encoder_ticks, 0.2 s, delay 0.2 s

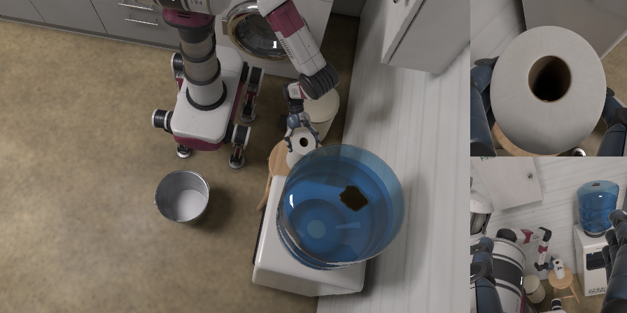R joints 160 69 65 115 1 -51 54, 313 -128 1590, 4 99 -16, 99 -6 -14, 126, tips 0 -75 145, 23 74 147, 0 74 147, -23 74 147. L joints 47 44 23 90 -21 80 87, 261 483 697, 68 36 -64, 47 -89 0, 88, tips 0 52 146, 23 -49 147, 0 -54 147, -23 -52 147. Torso joints 346. Camera 909 394 2211, -33 -11 -94, -22 97 -3
3871,2837,2792,3353,2056,1462,2668,126,0,-75,145,23,74,147,0,74,147,-23,74,147,2586,2544,2314,3070,1811,2962,3034,88,0,52,146,23,-49,147,0,-54,147,-23,-52,147,346

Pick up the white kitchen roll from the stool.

3916,2834,2734,3360,2079,1465,2641,126,0,-75,145,23,74,147,0,74,147,-23,74,147,2581,2536,2312,3059,1817,2961,3040,73,0,31,145,23,-36,147,0,-42,148,-23,-37,147,355
